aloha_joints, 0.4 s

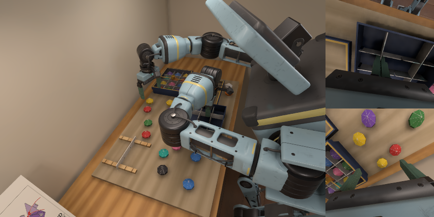R joints 130 13 -96 52 -80 92 -122, 659 -129 95, 0 0 -100, 33 94 0, 110. L joints 119 -4 -87 100 89 -93 105, 357 -107 37, -1 1 -100, -2 100 1, 1. Torso joints 347. Base. Camera 231 609 693, 34 -68 -65, -92 -38 -9
[2.084, -0.078, -1.524, 1.739, 1.558, -1.630, 1.832, 0.01, 2.272, 0.230, -1.681, 0.913, -1.403, 1.604, -2.127, 1.00, 0.347, 0.000, 0.000, 0.000]

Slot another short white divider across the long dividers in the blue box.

[2.079, -0.075, -1.525, 1.740, 1.556, -1.625, 1.830, 0.27, 2.272, 0.229, -1.681, 0.911, -1.403, 1.604, -2.128, 1.00, 0.347, 0.000, 0.000, 0.000]
